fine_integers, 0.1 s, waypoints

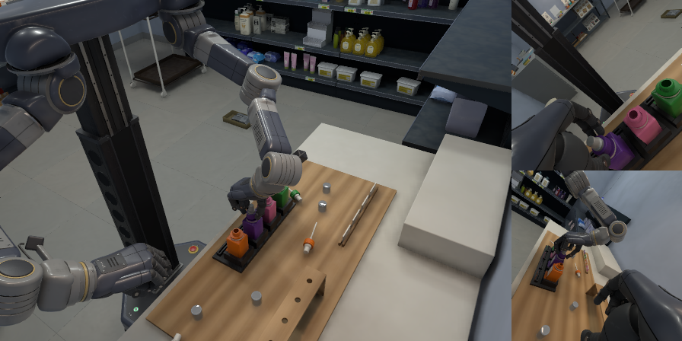R 459 -356 229, 12 32 -94, 32 88 34, 25, tips 15 19 125, 15 74 126, 6 44 74, -10 40 66, -22 39 59. L 448 -31 119, 0 0 -100, 99 -17 0, 26, tips 15 -26 124, 24 -67 125, 6 -68 125, -10 -43 56, -22 -42 51. Base. Camera 859 -578 803, -45 63 -63, 84 55 -5
45910,-35600,22878,5300,29906,5284,2465,1515,1937,12462,1518,7443,12579,642,4362,7428,-1010,4008,6583,-2151,3851,5937,44822,-3084,11854,-24036,-20229,-20,2560,1500,-2648,12418,2362,-6667,12492,600,-6751,12517,-1046,-4330,5565,-2199,-4180,5092,0,0,0

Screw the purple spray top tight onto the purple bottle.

45922,-35600,22900,5283,29966,5183,2453,1500,1940,12462,1519,7419,12575,640,4381,7415,-1020,4029,6545,-2094,3872,5870,44813,-3150,11846,-20668,-23661,-71,3230,1504,-2273,12414,2358,-7013,12489,599,-7096,12511,-1038,-4120,6132,-2167,-3991,5654,15,36,-12
